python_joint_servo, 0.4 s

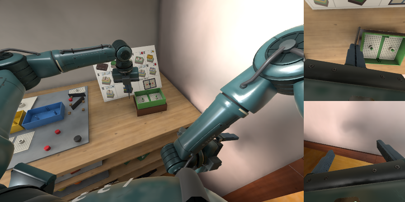R joints 109 -13 -139 118 -92 106 -101, 352 -170 93, 48 -82 -33, 38 -15 91, 110. L joints 93 46 -93 89 83 -85 68, 543 260 131, 16 7 -99, 40 -92 0, 1. Torso joints 352. Base. Camera 110 22 487, 72 19 -67, 26 -97 0
right.servo_j([1.896, -0.221, -2.428, 2.062, -1.609, 1.844, -1.760])
right.gripper.move(0.110)
left.servo_j([1.628, 0.801, -1.627, 1.562, 1.452, -1.492, 1.179])
left.gripper.move(0.001)
torso.move(0.352)
base.move(0.000, 0.000, 0.000)

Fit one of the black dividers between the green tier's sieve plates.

right.servo_j([1.895, -0.222, -2.429, 2.061, -1.609, 1.844, -1.760])
left.servo_j([1.632, 0.530, -1.627, 1.348, 1.481, -1.524, 1.345])
left.gripper.move(0.000)
